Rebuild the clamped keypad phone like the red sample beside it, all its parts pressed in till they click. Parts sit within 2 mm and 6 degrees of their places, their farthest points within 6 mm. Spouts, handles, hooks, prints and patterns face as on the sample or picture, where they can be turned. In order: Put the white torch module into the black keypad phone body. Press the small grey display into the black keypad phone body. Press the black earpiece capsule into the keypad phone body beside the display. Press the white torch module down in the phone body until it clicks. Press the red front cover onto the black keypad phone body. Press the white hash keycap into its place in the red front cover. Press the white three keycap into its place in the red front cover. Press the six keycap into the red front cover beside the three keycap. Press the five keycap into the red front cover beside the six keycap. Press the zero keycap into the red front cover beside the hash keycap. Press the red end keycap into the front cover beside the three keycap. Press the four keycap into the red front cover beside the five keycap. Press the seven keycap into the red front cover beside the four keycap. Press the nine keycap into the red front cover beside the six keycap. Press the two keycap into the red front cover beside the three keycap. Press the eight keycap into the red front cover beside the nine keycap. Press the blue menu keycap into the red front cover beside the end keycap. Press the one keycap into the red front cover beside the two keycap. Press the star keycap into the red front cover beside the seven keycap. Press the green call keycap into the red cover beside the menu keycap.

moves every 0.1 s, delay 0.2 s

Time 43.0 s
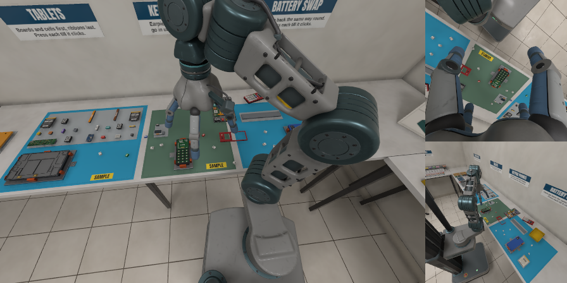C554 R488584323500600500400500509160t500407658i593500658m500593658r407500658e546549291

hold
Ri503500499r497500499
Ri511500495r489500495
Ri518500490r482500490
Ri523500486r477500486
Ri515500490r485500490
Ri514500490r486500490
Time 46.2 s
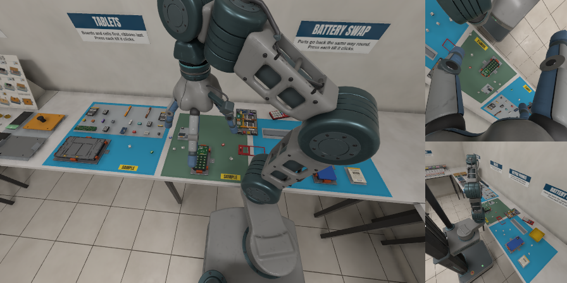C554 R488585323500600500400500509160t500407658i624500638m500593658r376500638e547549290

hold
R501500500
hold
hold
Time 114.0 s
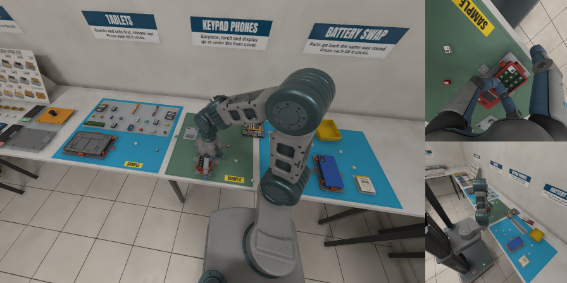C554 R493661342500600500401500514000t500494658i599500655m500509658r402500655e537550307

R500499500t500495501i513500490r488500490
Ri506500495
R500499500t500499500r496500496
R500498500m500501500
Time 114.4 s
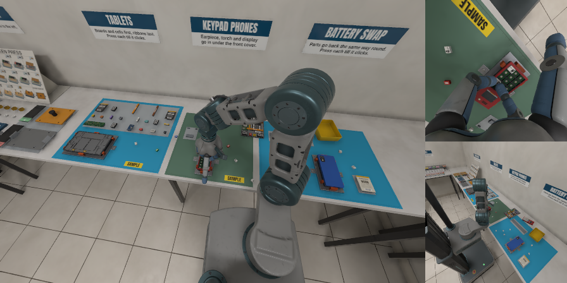C554 R493661342500600500401500514004t500488657i621500641m500511657r380500642e537550307

R500495500
R500492502t500496500m500504500
R498490512
R495490524r500500501
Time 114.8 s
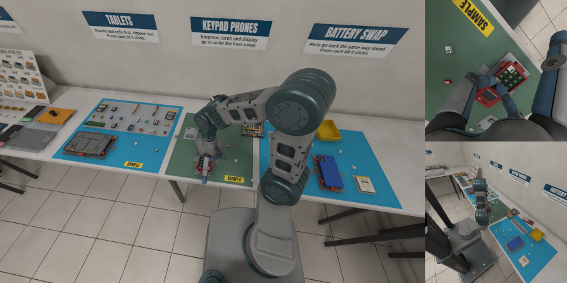C554 R493660342500600500401500514006t500487657i624500638m500513657r376500638e537550307

R491493539e489509520
R488496550500499500500
R488498556
R487499556
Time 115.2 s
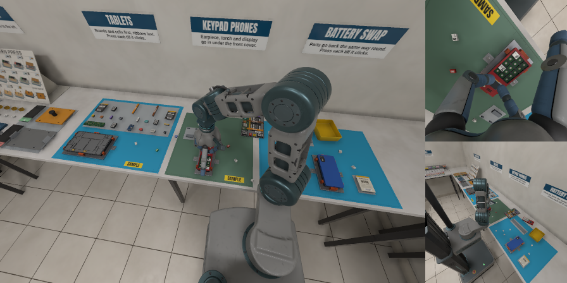C554 R490656352500600500401500514014t500483657i624500638m500516658r376500638e535551311

R487500556r500500499
R488501556501499500500
R487503556
R487504555
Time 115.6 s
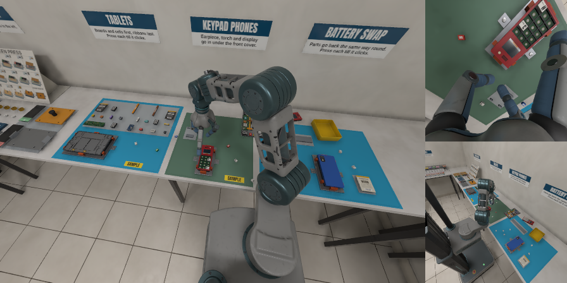C554 R485655376500600499401500513014t500483657i624500638m500516658r376500639e526559325

R488504550
R490506543
R493516530
R495525517501499500500
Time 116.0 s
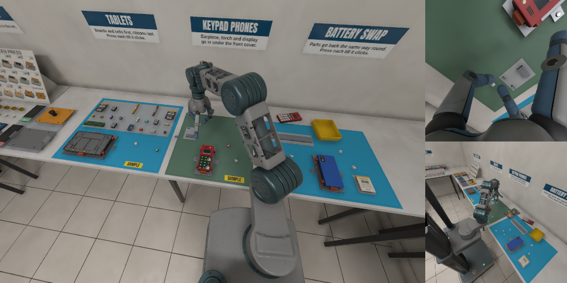C554 R479656398500600499401501512014t500483657i624500638m500516658r376500638e516571340

R497519508
hold
hold
hold
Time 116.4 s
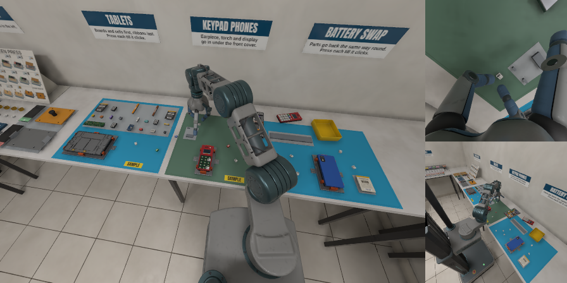C554 R477664407501600499401501511014t500483657i624500638m500516658r376500638e511581347

R499506495
R497511491
R498510493
R499507497
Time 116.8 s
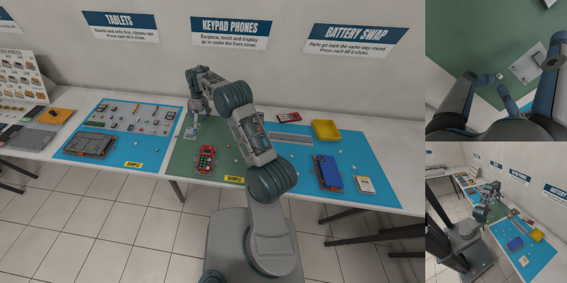C554 R477665407500600500401500511014t500483657i624500638m500516658r376500638e511580347

hold
R500501500
Rt500505500m500495500
hold
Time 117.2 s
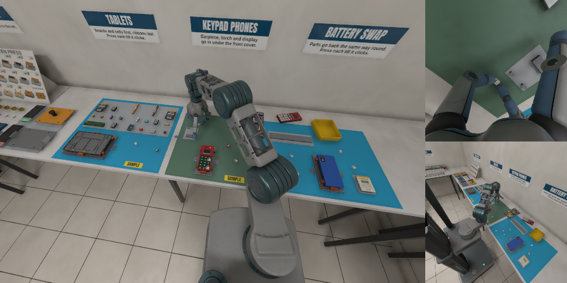C554 R476668405500600500401500511014t500483657i624500638m500516658r376500638e511580346

Rt500505500m500495500
Rt500505500m500495500
Rt500505500m500495500
Rt500505500m500495500
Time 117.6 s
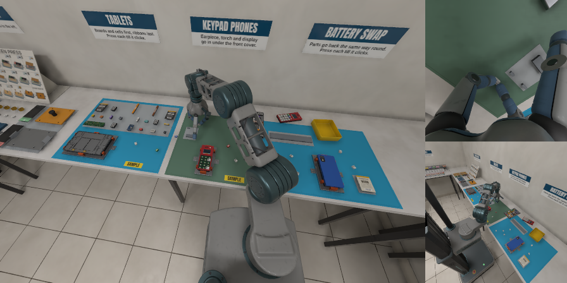C554 R476668405500600500401500511005t500488657i624500638m500512658r376500638e511580346

Rt500505497i499500501m500493496
Rt500512493i494500505m500481489r503500503
Rt500519488i493500506m500471480r506500506
Rt500520488i493500506m500470479r507500506
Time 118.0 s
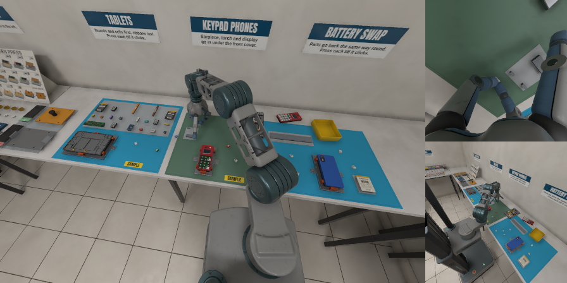C554 R476668405500600500401500511000t500492658i624500638m500508658r376500638e511580346

Ri493500505r508500506
Rt500520487i493500505m500470478r507500506
Ri493500505r507500505
Ri493500505r507500505
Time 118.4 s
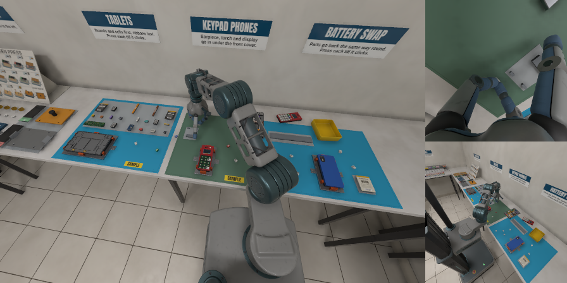C554 R476668405500600500401500511000t500493657i615500646m500508658r385500645e511580346

Ri493500505
Ri493500504r505500503
R500497500
R500491499
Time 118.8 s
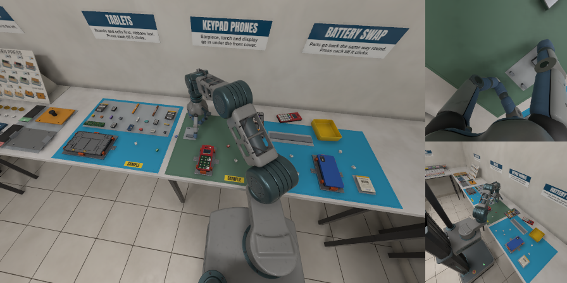C554 R476668405500600500401500511000t500493657i607500651m500508658r392500651e511580346

R501479497500505501500i496500502r504500502
R502469493500511500500i495500502r504500502
R503472490500516500500
R502481487500518500500i497500502r504500502
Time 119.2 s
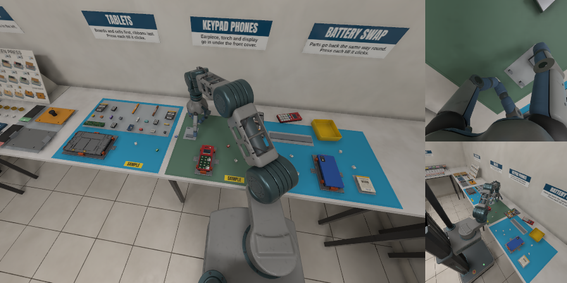C554 R476664404500600500401500514000t500493657i602500653m500508658r395500652e512578345

R503491486500519500500
R504497485500519500500
R503500485499519500500i499500500r503500501
R503500485499519500500i501500499
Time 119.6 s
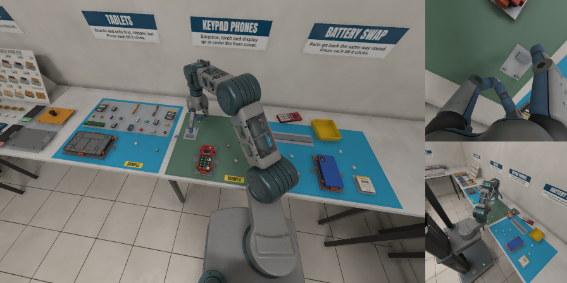C554 R477655399500600501408500539000t500493657i598500656m500508658r399500654e514571340

R503500486500519500500
R503500486500519500500i499500500
R503500486500519500500
R503500485499519500500
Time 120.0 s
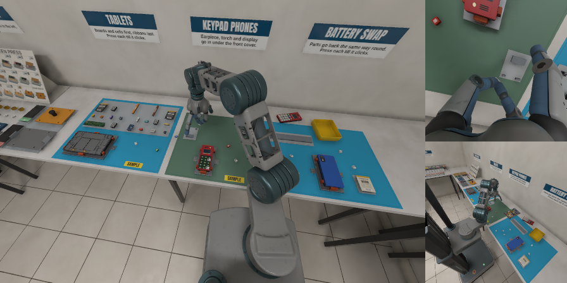C554 R479655393500600500423500564000t500493657i598500655m500508658r402500656e516566336

R503499485499519500500e507494492
R503500485500518500500
R504500486500519500500
R503500485500519500500
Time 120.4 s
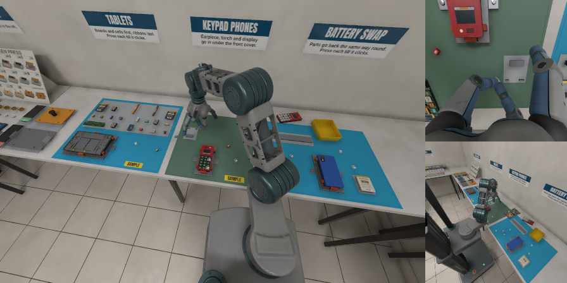C554 R480655387500600500444500583000t500493657i596500656m500508658r402500656e518563332

R503500485500519500500
R504499486500519500500
R504499486499519500500
R503500486499519500500
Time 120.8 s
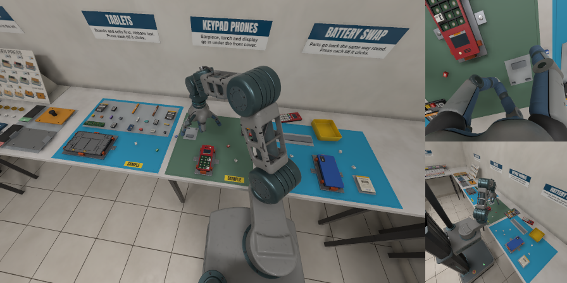C554 R482655381500600501470499595000t500493657i596500656m500508658r402500656e520559327

R503500486500519500500
R503500485500519500500
R503500485500519500500
R503500486500518500500
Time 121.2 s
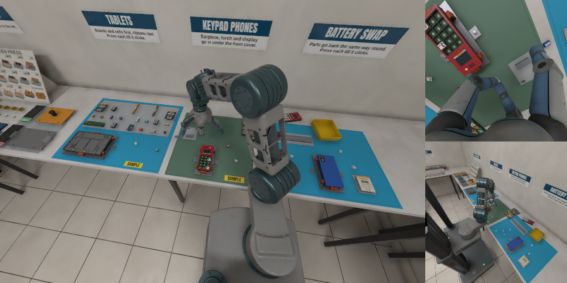C554 R483655375500600500498500600000t500493657i596500656m500508658r402500656e522556323

R503500486500518500500
R503500485500519500500
R503499485500519501500
R503500485499519500500
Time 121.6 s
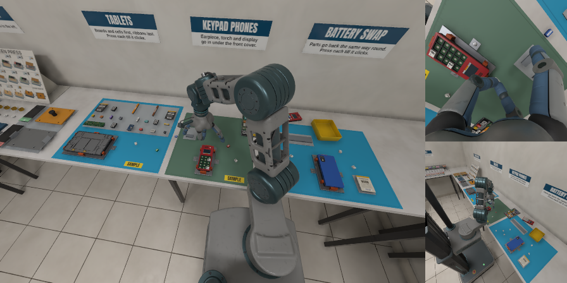C554 R485655368500600500526500597000t500493657i596500656m500508658r402500656e524554319

R503500486499519500500
R503500486500519500500
R504500486500519500500
R504500485500519500500
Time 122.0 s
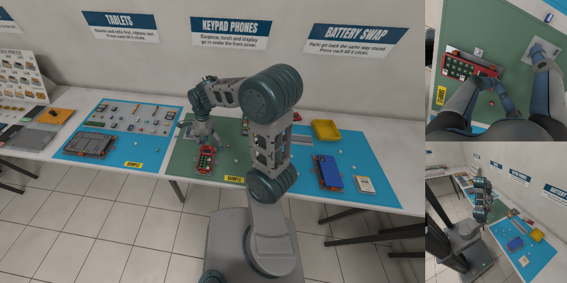C554 R486655362500600500553500585000t500493657i596500656m500508658r402500656e525552315

R503500486499519500500
R503499486499519500500
R503500485500519500500
R503500485500519500500
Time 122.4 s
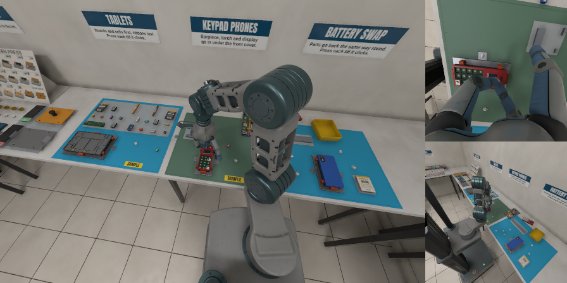C554 R487655356500600500575500567000t500493657i596500656m500508658r402500656e527550310

R503500485500519500500
R504500486500518500500
R503500486500518500500
R503500486499519500500e507498492
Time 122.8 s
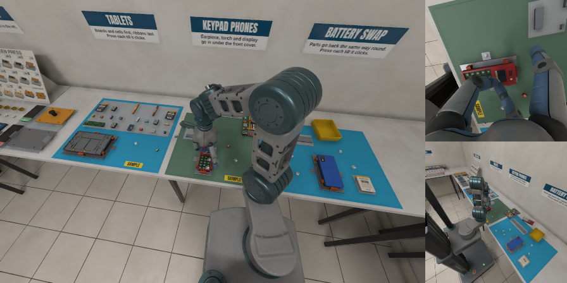C554 R489655349500600500591500542000t500493657i596500656m500508658r402500656e529549306

R503500486499519500500e507499493
R504502486500519500500
R503503487500519500500
R502505488499518499500
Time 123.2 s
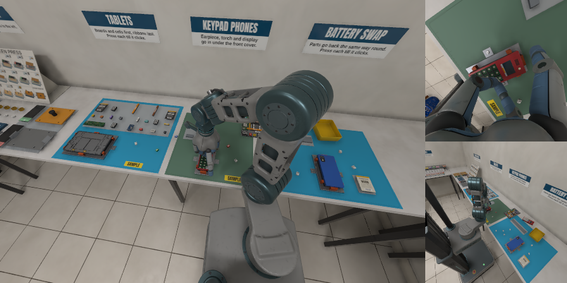C554 R490655343500600500599500516000t500493657i596500656m500508658r402500656e532548302

R501507492499514500500
R501507496500509500500
R501504498
R501501499500501500500
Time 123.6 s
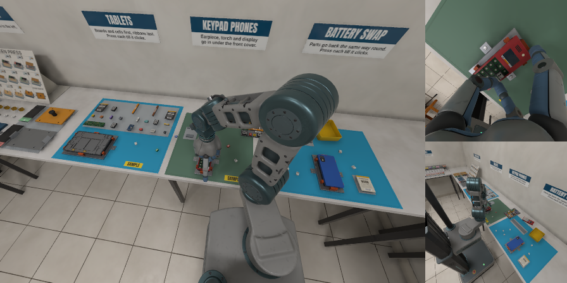C554 R491657338500600500599500490000t500493657i596500656m500508658r402500656e532548299

R500500500
hold
hold
R500502500
R500504500
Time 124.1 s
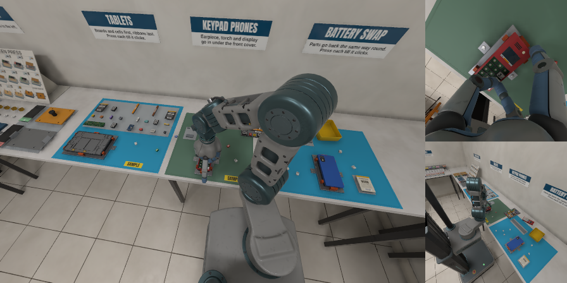C554 R491659338500600500599500486000t500493657i596500656m500508658r402500656e532548299

R500505500
R500505500
R500505500
R500506500
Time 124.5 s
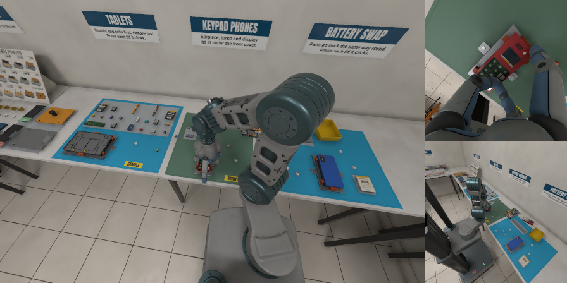C554 R491660338500600500599500486000t500493657i596500656m500508658r402500656e531548300

R500509500
R500512500
R500512500
hold
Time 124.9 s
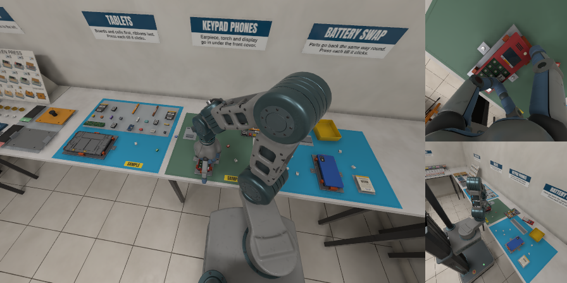C553 R491661338500600500599500486000t500493657i596500656m500508658r402500656e530548301

hold
R500505500
R500500500500500500500t500519488i501500500m500470479
R500499500t500514491i508500496m500478485r493500497
Rt500503497i518500490m500493495r485500491
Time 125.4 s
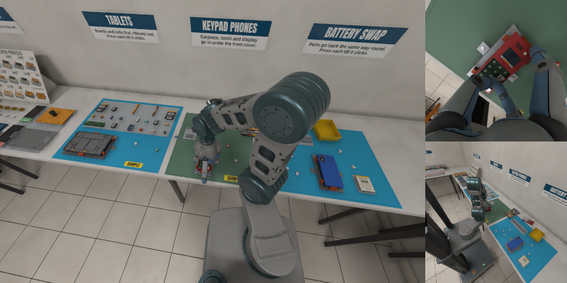C553 R491661338500600500599500486000t500493657i596500656m500508657r402500656e530548301

Rt500495500i517500490m500504499r480500488
Rt500494500i518500488m500506500r486500490
Rt500495501i513500490m500505501r487500490
Ri509500492m500503501r491500493
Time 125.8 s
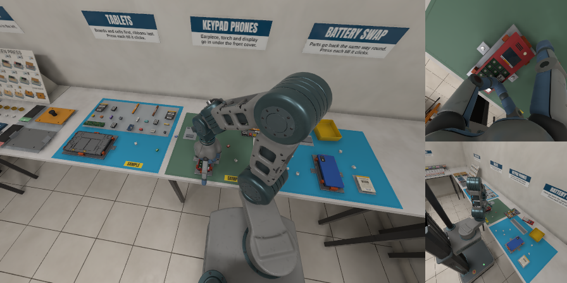C554 R491661338500600500599500486000t500492656i611500649m500508657r390500649e530548300

R500499500
R500498500
R500495500
R502492500t500497500m500504500
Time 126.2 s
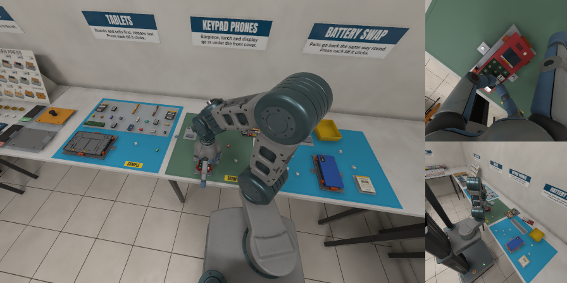C554 R491661338500600500599500486006t500487657i623500639m500513657r377500639e531548300

R511490499500499500500
R522490498500497500500t500497500
R536492497500496500500e534500489
R547495496500496500500e544500491
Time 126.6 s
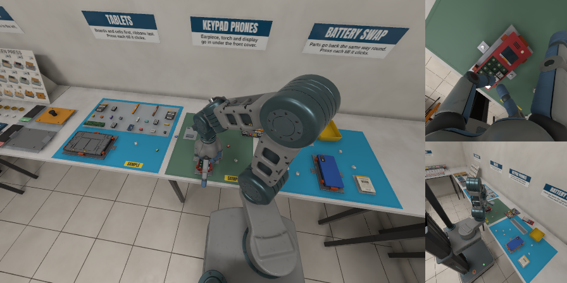C554 R493658338500600500599500487011t500485657i624500638m500515657r376500638e534548298

R552498496499496500500e545501490
R552500496499496500500e542501489
R550500496500496499500e538500487
R551500496500496499500e535499485
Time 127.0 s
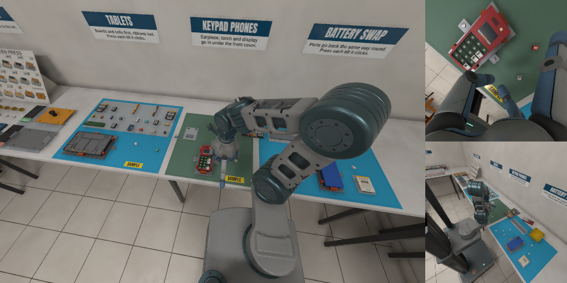C554 R511655337500600500600501493014t500483657i624500638m500516657r376500638e551548293

R552500496500496500500e532500484
R552500497500496500500e528499483
R551500496500496500500e523499482
R551500496499496500500e520500482
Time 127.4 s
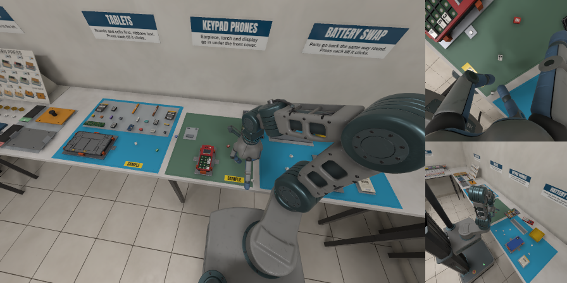C554 R533655335500600500600500499014t500483657i624500638m500516657r376500638e567548286

R551500496499496499500e518501483
R552500496500496499500e515501484
R552502496500496500500
R551505497500496500500
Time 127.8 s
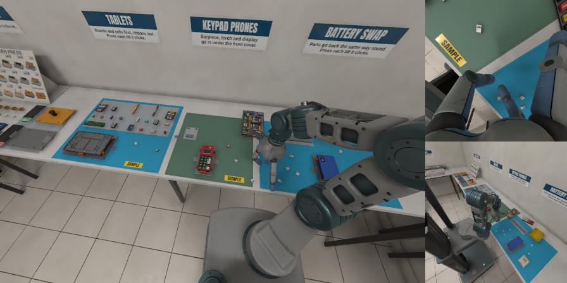C554 R555655334500600500600500506014t500483657i624500638m500516657r376500638e576548279

R546511497500496499500
R539516497500496499500
R527518498500497499500
R516516499
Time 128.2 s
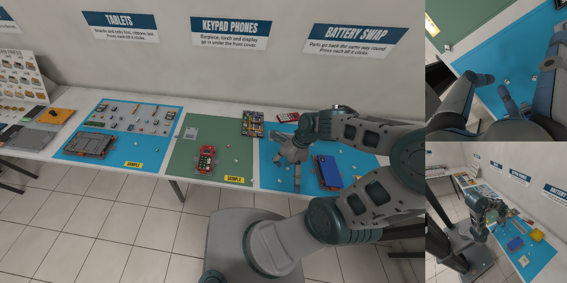C554 R577658332499600500599501513014t500483657i624500638m500517657r376500638e580548276

R507510499
R502503500501500500500
hold
R499499500
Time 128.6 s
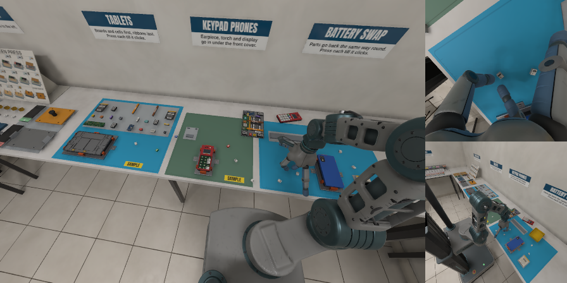C554 R585664332500600499599500515014t500483657i624500638m500517657r376500638e582549280

R499501501
R500506505500501500500
R501511509500502500500
R501511508
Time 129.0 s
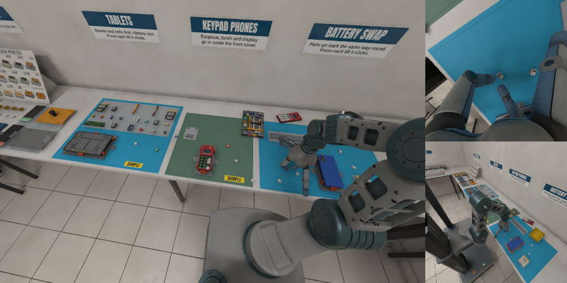C554 R585664332500600500599500515014t500483657i624500638m500517657r376500638e582549280

R500507503
hold
R500501499
hold
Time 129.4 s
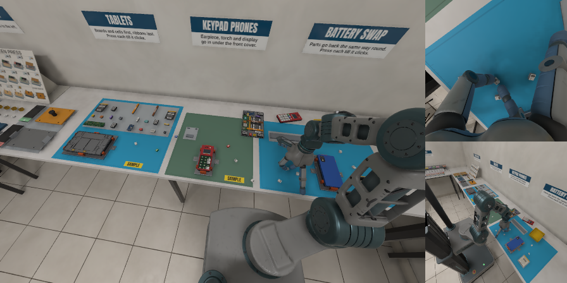C554 R585668335500600500599500514014t500483657i624500638m500517657r376500638e582550286

Rt500505500m500495500
hold
Rt500505500m500495500
Rt500505500m500495500
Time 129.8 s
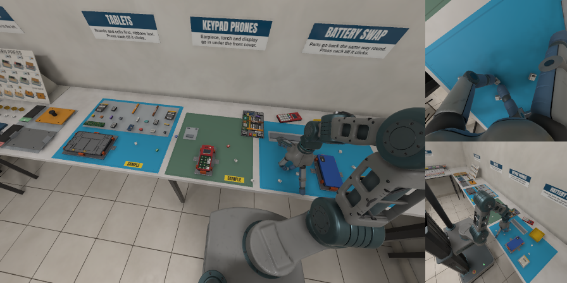C554 R585668335500600500599500514010t500486658i624500638m500515658r376500638e582550286

Rt500505500m500495500
Rt500505500m500495500
Rt500504498m500493497
Rt500512493i497500503m500481489r503500503
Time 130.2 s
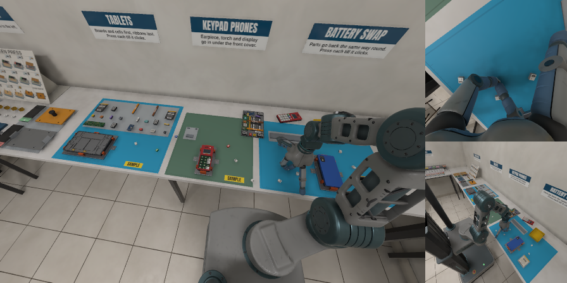C554 R585668335500600500599500514000t500492658i624500638m500509658r376500638e582550286

Rt500519488i494500506m500471480r507500506
Rt500520487i493500506m500470479r507500506
Ri492500506r507500506
Ri493500506r507500505
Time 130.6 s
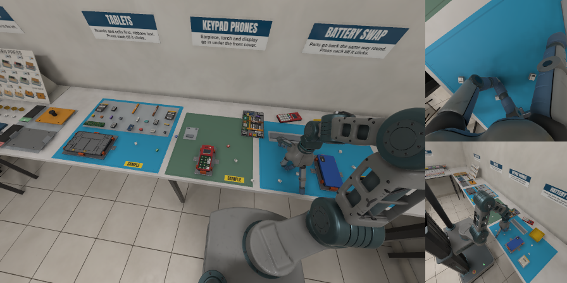C554 R585668335500600500599500514000t500493657i620500642m500508658r380500642e582550286

Ri493500505r507500505
Ri493500505r507500505
Rr507500505
R500499500i495500503r507500505
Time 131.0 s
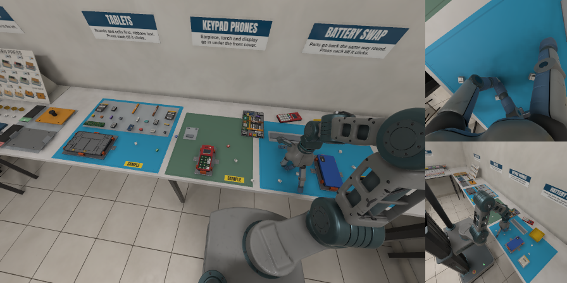C554 R585668335500600500599500514000t500493657i612500648m500507658r388500648e582550286

R500495500r504500502
R494485501500501500500i497500502r500500499
R483472501500502500500i497500502r496500498
R469470501500503500500
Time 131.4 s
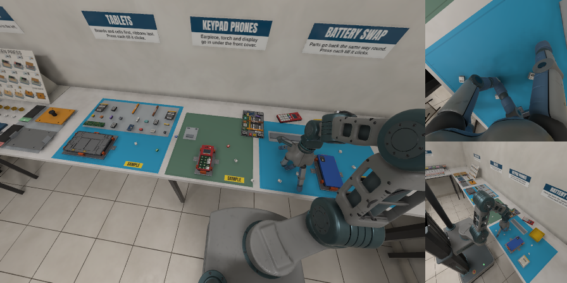C554 R585667334500600500599500513000t500493657i606500652m500507658r394500653e582550285

R456477502500504500500i499500500
R448487503499504500500
R446495503499504500500
R446499503499504500500i497500501
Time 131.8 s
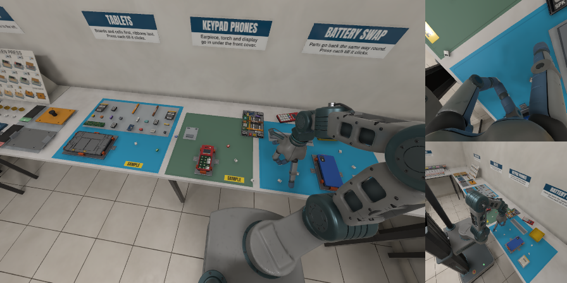C554 R570656335500600501600500509000t500493657i604500653m500507658r391500650e579548277

R446500503500504501500i496500502
R446500503500503501500i495500502
R446500503500503501500
R446500503500504500500
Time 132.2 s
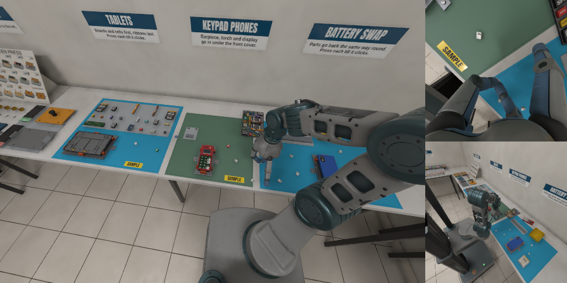C554 R547655336500600500600500502000t500493657i601500654m500507658r391500650e574548282

R447500502500504500500
R447500503500504501500
R446500503500504501500e473505521
R446501503500504501500
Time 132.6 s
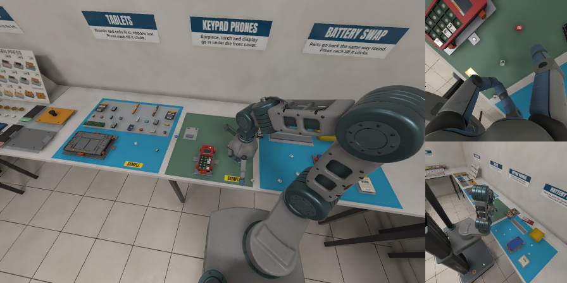C554 R524655337501600500600499497000t500493657i598500655m500507658r391500650e564548292

R448501502500504501500
R449502503500504501500
R455505502500504500500
R466506501501503500500
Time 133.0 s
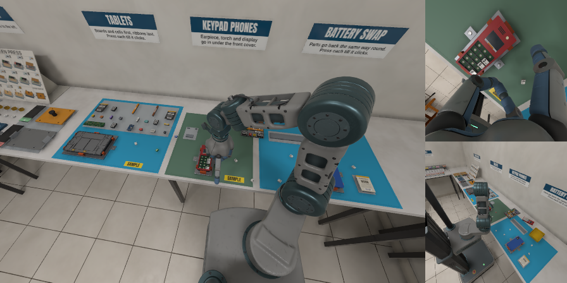C554 R501655338500600500600500491000t500493657i598500655m500507658r391500650e551550301

R478507501501502501500
R489505501
hold
hold
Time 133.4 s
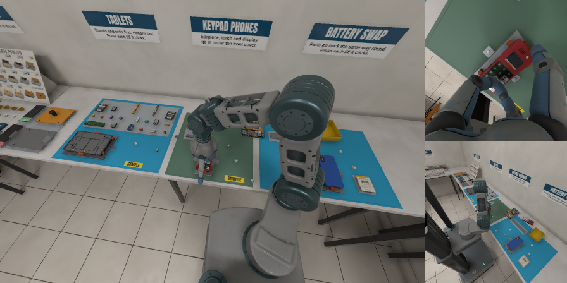C554 R487658338500600500599500486000t500493657i598500655m500507658r391500650e538553306

R500500500
hold
R500502500
R501504500
R501505500
